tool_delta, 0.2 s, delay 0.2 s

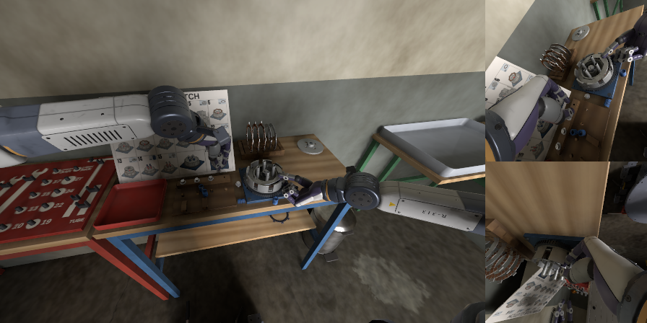R 127 409 387, -81 -10 58, -15 99 -4, 0, tips 16 37 125, 17 53 126, 6 45 63, -10 43 56, -22 42 51. L -63 329 372, 0 100 0, -53 0 -85, 4, tips 15 -33 125, 16 -60 125, 7 -44 75, -10 -40 66, -21 -39 60. Base. Camera 1306, 0 65 76, 100 0 0

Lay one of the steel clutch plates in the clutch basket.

R500500500500500500503t502492499i500499500m500500500r500499500l500500500 L500500500500500500499t500500500i500500500m500500500r500500500l500500501
